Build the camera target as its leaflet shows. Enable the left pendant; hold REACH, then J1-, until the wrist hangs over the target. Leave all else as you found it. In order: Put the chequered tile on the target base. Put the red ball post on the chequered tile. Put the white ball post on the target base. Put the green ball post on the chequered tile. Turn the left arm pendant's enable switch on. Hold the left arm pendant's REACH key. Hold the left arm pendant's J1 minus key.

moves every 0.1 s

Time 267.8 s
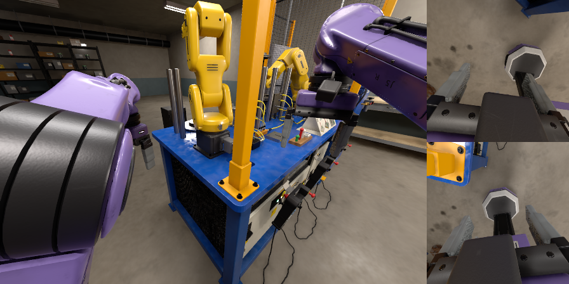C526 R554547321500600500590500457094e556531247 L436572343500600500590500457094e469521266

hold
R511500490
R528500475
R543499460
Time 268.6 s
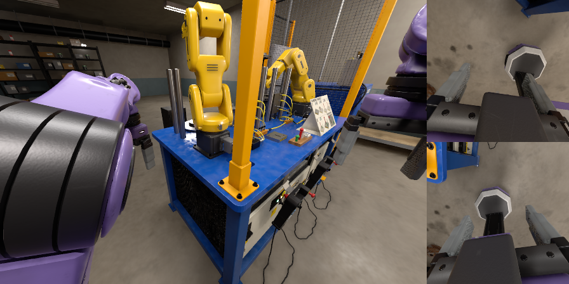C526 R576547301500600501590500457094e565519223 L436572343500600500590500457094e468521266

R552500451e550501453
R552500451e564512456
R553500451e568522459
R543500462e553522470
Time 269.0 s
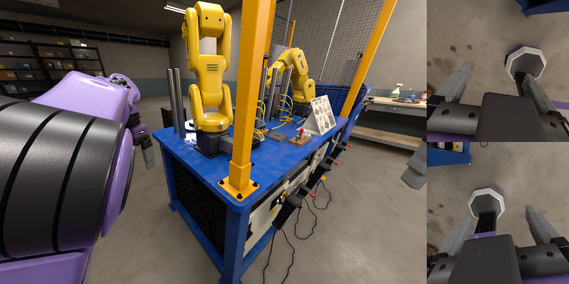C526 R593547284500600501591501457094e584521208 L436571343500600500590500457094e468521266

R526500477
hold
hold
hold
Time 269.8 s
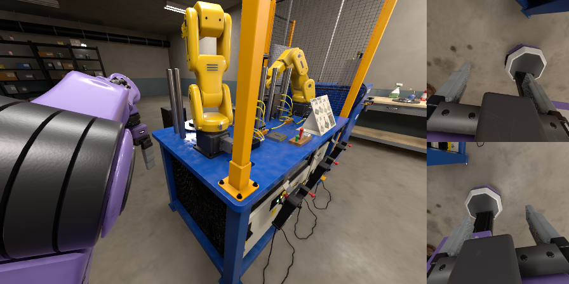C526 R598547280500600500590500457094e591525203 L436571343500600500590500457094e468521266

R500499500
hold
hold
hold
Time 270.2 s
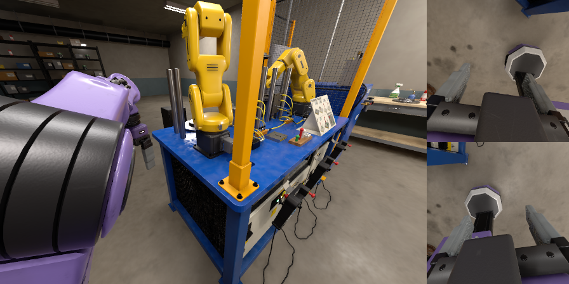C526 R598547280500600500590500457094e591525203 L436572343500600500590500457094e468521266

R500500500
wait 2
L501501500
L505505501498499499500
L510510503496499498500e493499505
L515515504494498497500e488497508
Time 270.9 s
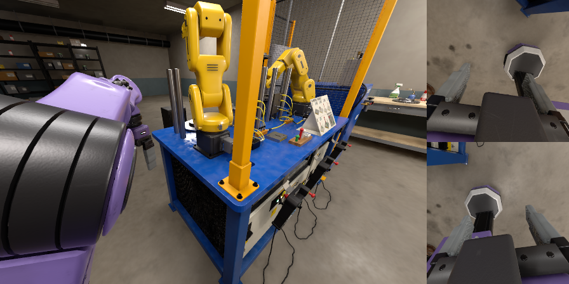C526 R598547280500600500590500457094e591525203 L437573344501600498591498458094e468521267

L521519505492497496500e484496510
L528523505490496496500e481497513
L536526504488496495500e478497515
L543526502487496495500e474498517
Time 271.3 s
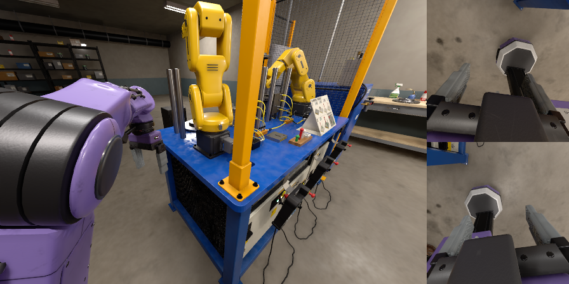C526 R598547280500600500590500457094e591525203 L446580345505599487592490462094e462520271

L550524500487496494500e470498518
L556519497487496494500e467500519
L561513493487496493500e464501520
L564506488488496493500e461504521
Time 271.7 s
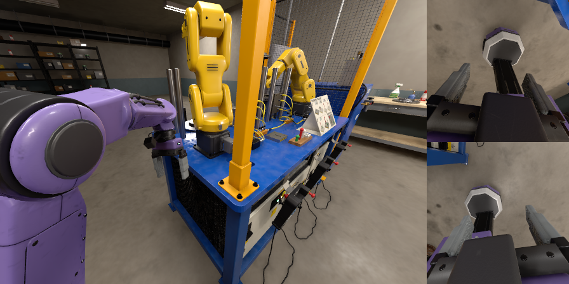C526 R598547280500600500590500457094e591525203 L464588345512595472593479469094e452519277

L562502481488497494500e458506521
L558500472488499495500e456509522
L550499464488503497500e455513524
L542497459490505499500e454517524
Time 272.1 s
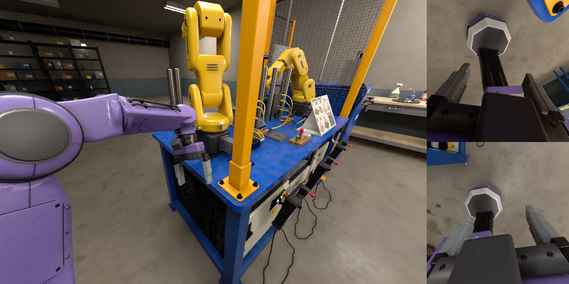C526 R598547280500600500590500457094e591525203 L484588336517590459592470474094e438522285

L534491458494507499500e454520523
L525487460499507500500e453523522
L513488464505508501500e453528521
L499496470512510502500e452533521
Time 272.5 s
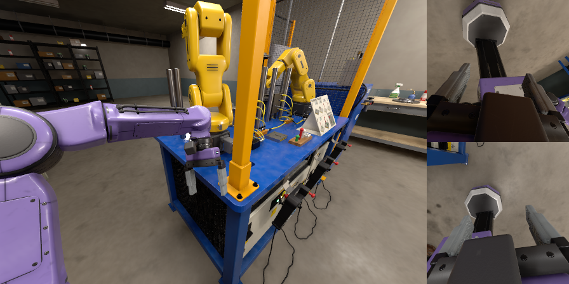C526 R598547280500600500590500457094e591525203 L493586323513589455590470467094e423529292

L487504480519512503500e453538519
L481507491525511502500e455541517
L479505502530508500500e457542513
L481498511533504497500e460541509
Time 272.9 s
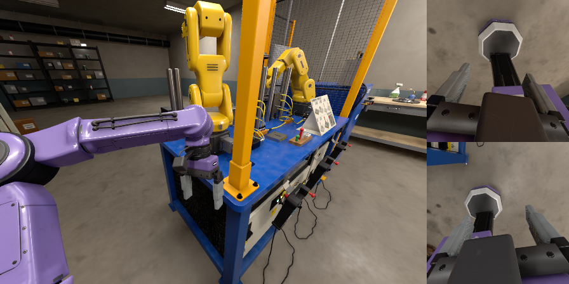C526 R598546280500600500590500457094e591525203 L488587318506597478585484450094e408542298

L482491517534499494500e464539504
L484485520534496492500e468537501
L485482520531493491500e473533498
L485480519528492491500e477529496
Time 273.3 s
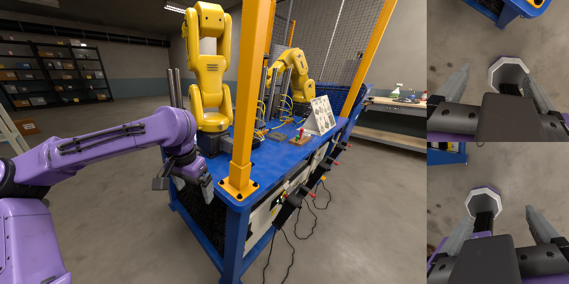C526 R598547280500600500590500457094e591525203 L483583324514597518586497449094e396555299

L486480516523492491500e481525495
L488482513519493492500e485520495
L491486509514495494500e489514496
L494491506509496497500e494508498
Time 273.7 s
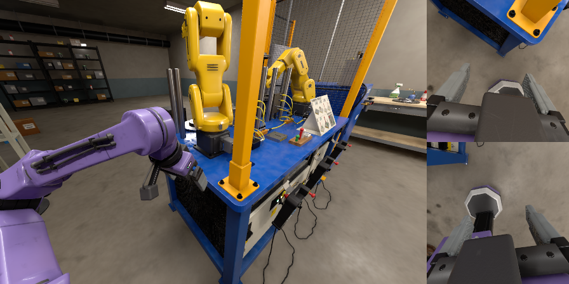C526 R598547280500600500590500457094e591525203 L478577329521588542590500456094e391562298

hold
hold
L500499500500500500500
hold
hold
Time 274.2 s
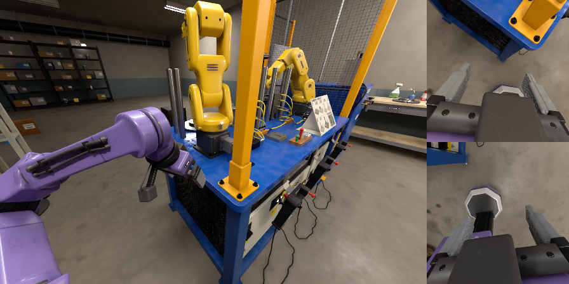C526 R598547280500600500590500457094e591525203 L478576330521587545591500458094e390563297

hold
B498500496
B492500487
L500500499 B483500473
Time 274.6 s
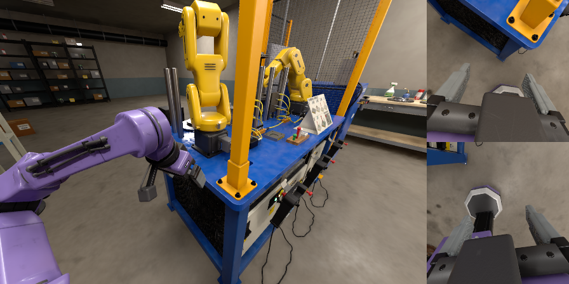C527 R598547280500600500590500457094e592525204 L478576330521587545591500458094e390563296

R500499496 L500499497 B475501460
B468502448
L501499498 B462502440
B457503434
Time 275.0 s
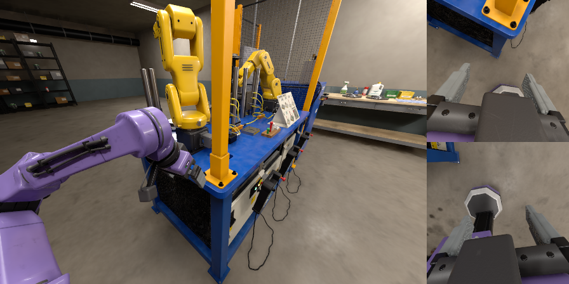C526 R598547280500600500590500457094e592525207 L478576330521587545591500458094e389563297

R499499499 B454503427
B452503424
R500499498 L500499499 B451503425
B453503426
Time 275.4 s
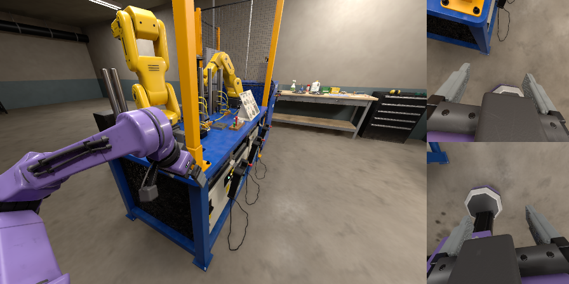C526 R598547280500600500590500457094e592525208 L478576330521587545591500458094e389563297

B456503430
B461503438
B466502448
R499500502 L499501501 B473501460
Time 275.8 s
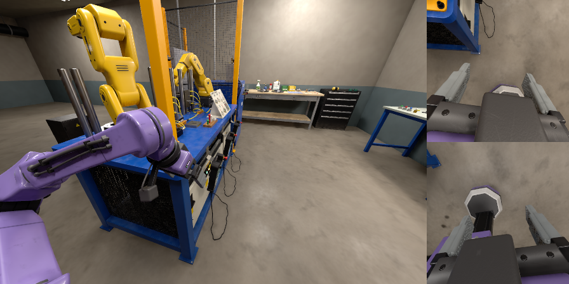C526 R598546280500600501590500457094e592525206 L478576330521587545591500458094e390563298

B481501471
R499501503 B490501483
R500501504 L499501502 B498500493
B506500496
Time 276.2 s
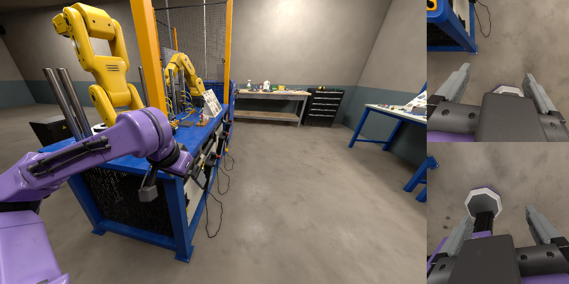C526 R598546280500600500590500457094e591525203 L478576330521587545591500458094e390563298

B513500491
B521500485
B528500480
B535500475
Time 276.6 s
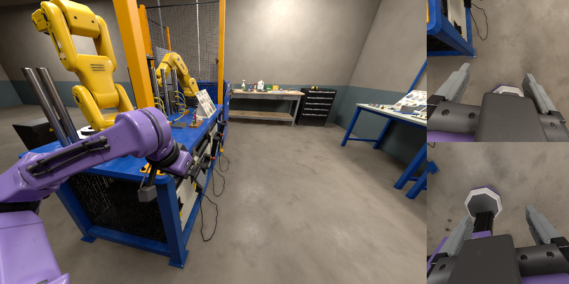C526 R598546280500600500590500457094e591525203 L478576330521587545591500458094e389563295

L502501502 B541499470
B547499466
B552498464
B557498461
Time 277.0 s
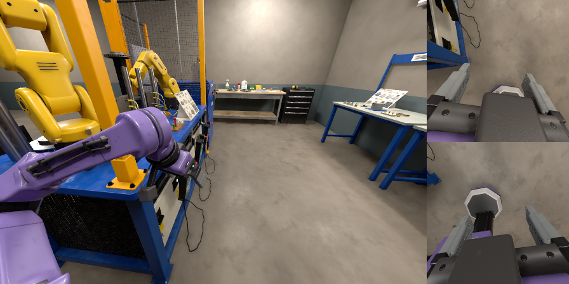C526 R598546280500600500590500457094e590525202 L478576330521587545591500458094e388563293

B561498459
B565498457
R501501500 B569497454
B571497452
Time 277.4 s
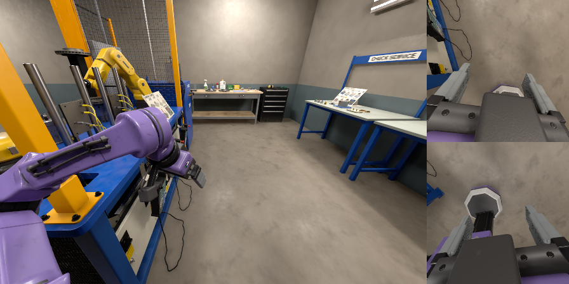C526 R598546280500600500590500457094e590525201 L478576330521587545591500458094e388563292

B573497451
B573496451
B573496451
B573496453
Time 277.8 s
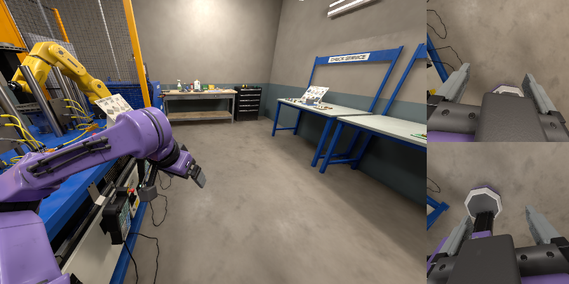C526 R598547280500600500590500457094e590525201 L478576330521587545591500458094e387563292

B572497454
B569497455
B566497457
B563497459
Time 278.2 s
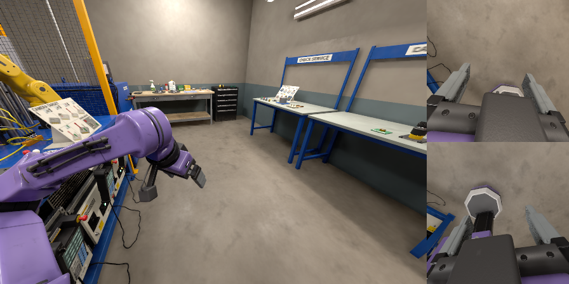C526 R598547280500600500590500457094e590525201 L478576330521587545591500458094e388563293

B558497462
B553498466
B548498470
B543498473
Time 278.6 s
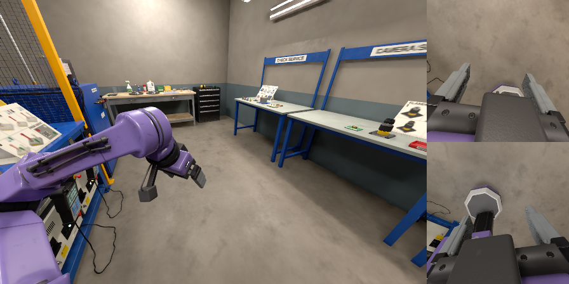C526 R598547280500600500590500457094e590525202 L478576330521587545591500458094e388563294

R499499499 B536499477
B529499483
L498499498 B522499486
B515499490
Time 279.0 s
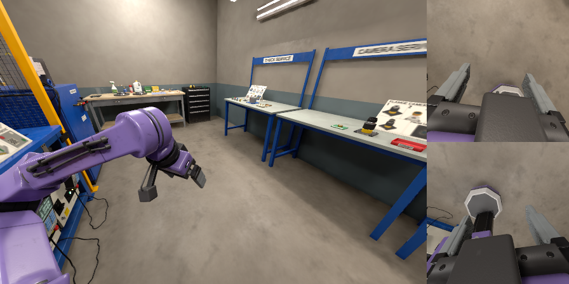C526 R598547280500600500590500457094e591525202 L478576330521587545591500458094e389563296

B508499496
R499499499 B503499500
B503499503
B507499506
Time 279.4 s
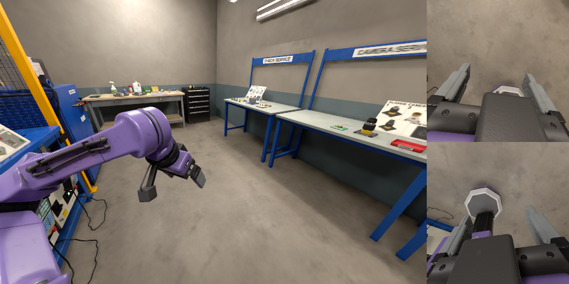C526 R598546280500600500590500457094e591525203 L478576330521587545591500458094e390563298

B512499510
B516500515
B519500521
R499500501 B523500525
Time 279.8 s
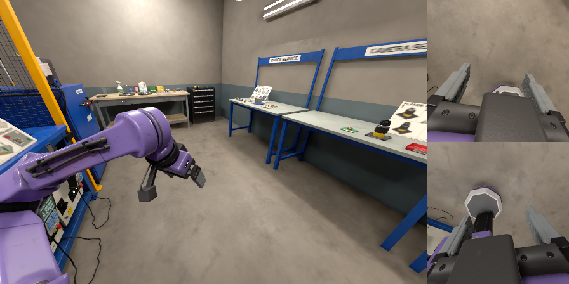C526 R598547280500600500590500457094e591525201 L478576330521587545591500458094e390563297

L499500500 B527500528
B531501532
B535501537
R500500502500499500500 B538501540
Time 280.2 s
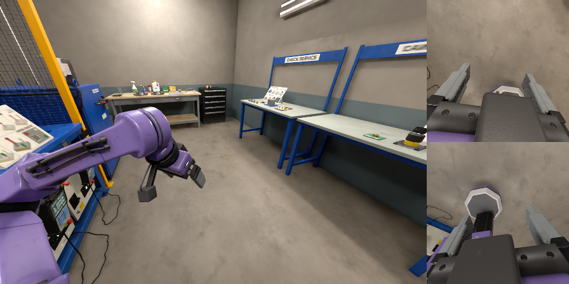C526 R598547280500600500590500457094e590525200 L477576330521587545591500458094e390563297

R499500501 L499500501 B542502542
B545502546
B548502548
B551503550
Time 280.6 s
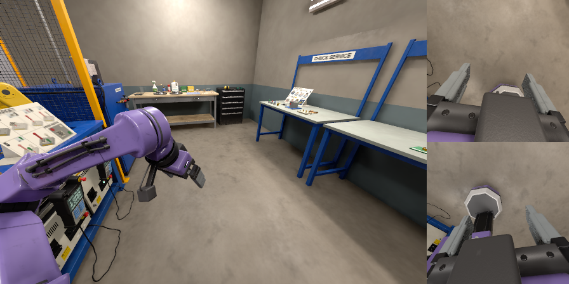C526 R598547280500600501591500458094e590525199 L477576330521587545591500458094e390563297

R500500501 B554503553
B557504554
B560504556
B562504557
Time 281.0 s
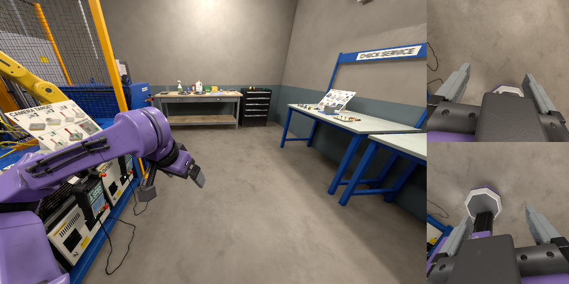C526 R598547280500600500591500458094e590525199 L477576330521587545591500458094e390563297

B564504558
B566505561
B568505562
B570505562
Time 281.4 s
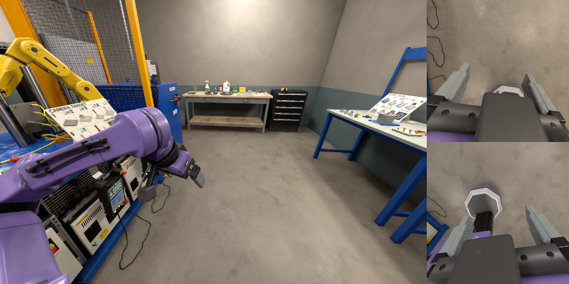C526 R598547280500600500591500458094e589525198 L477576330521587545591500458094e390563296

B572505562
B573505565
B574505566
B575505567
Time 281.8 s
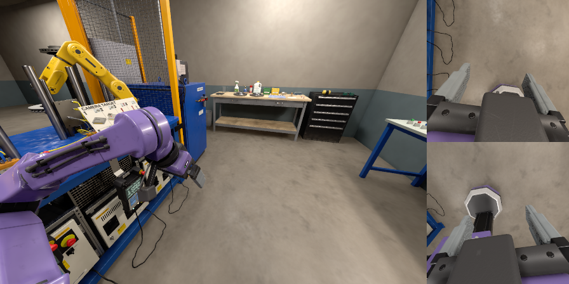C526 R598547280500600500591500458094e589525197 L477576330521587545591500458094e390563296

B576506567
B576506569
B577506568
B577505567
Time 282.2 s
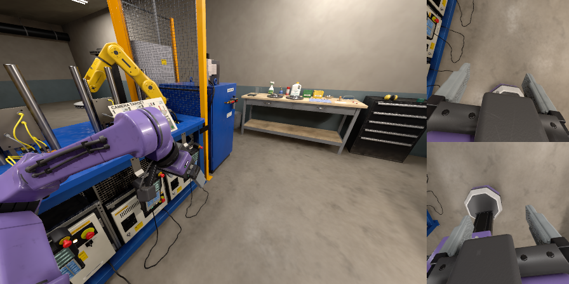C526 R598547280500600500591500458094e589525197 L477576330521587545591500458094e390563296

B577505568
L499500500 B576506569
B576506570
B576506567
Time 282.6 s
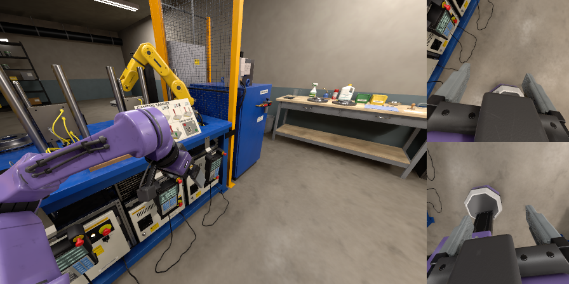C526 R598547280500600500591500458094e589525197 L477576330521587545591500458094e390563296

B575505565
B574505564
B572505564
B571505562
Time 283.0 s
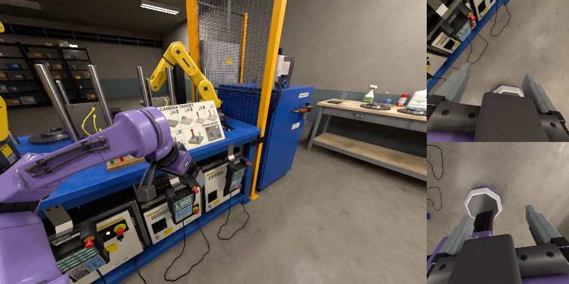C526 R598547280500600500591500458094e589525197 L477576330521587545591500458094e390563296

B569504560
B568504558
B566504557
B563504555
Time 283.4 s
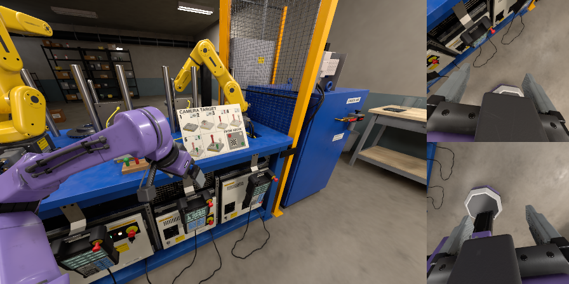C526 R598547280500600500591500458094e589525198 L477576330521587545591500458094e390563296

B561503552
B559503549
B556503548
B553502546
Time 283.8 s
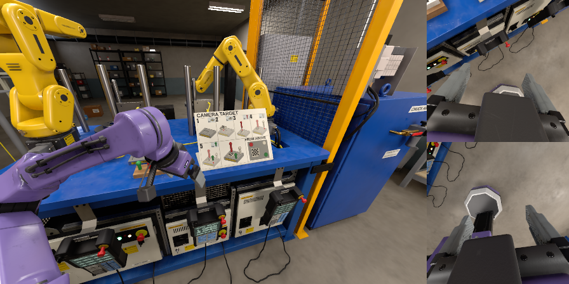C526 R598547280500600500591500458094e589525199 L477576330521587545591500458094e390563296

B550502542
B547502540
L500500499 B544502538
B541501534
